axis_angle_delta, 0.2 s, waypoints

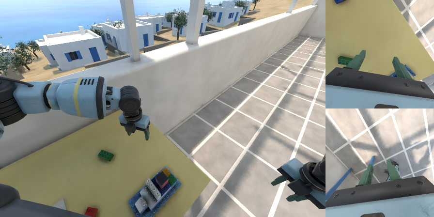R 388 -372 75, 1 0 -100, -81 -58 -1, 39. L 499 181 98, 0 0 -100, -12 -99 0, 78. Base. Head 10 44. Camera 206 15 565, 71 13 -69, 18 -98 0

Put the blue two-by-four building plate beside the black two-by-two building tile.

right position: 0.0 0.0 0.0
left position: 4.1 3.4 -1.2; rotation: 0.01 0.01 1.00 8.5
base: 0.0 0.0 0.0
